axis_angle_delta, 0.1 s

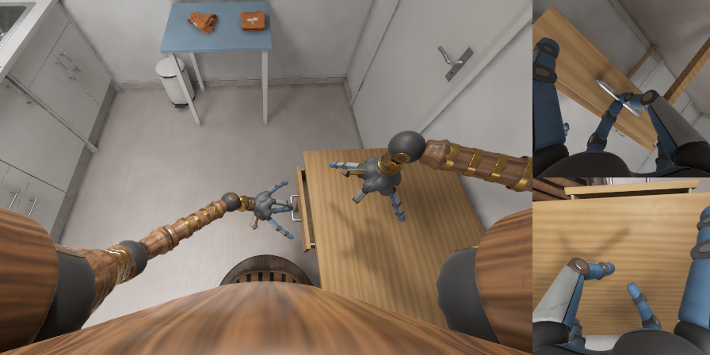R 422 -351 943, 0 0 -100, 71 -71 0, 40, tips 0 -30 179, 146 0 158, 0 29 179, -146 0 157. L 444 -106 697, 5 -91 -42, -2 42 -91, 0, tips 0 10 178, 130 0 169, 0 -9 177, -130 0 169. Base. Head 0 63. Camera 97 -1 1698, 45 0 -89, 0 -100 0

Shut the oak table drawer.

right position: 0.0 0.0 0.0; gripper: 4.0; thumb: 0.0 0.0 0.0; index: 0.0 0.0 0.0; middle: 0.0 0.0 0.0; ring: 0.0 0.0 0.0
left position: -0.1 -1.0 -0.4; rotation: 0.93 0.29 -0.25 0.3; thumb: 0.0 -0.2 -0.2; index: 0.0 0.0 0.0; middle: 0.0 0.3 -0.2; ring: 0.0 0.0 0.0
base: 0.0 0.0 0.0
head: 0.1 0.0
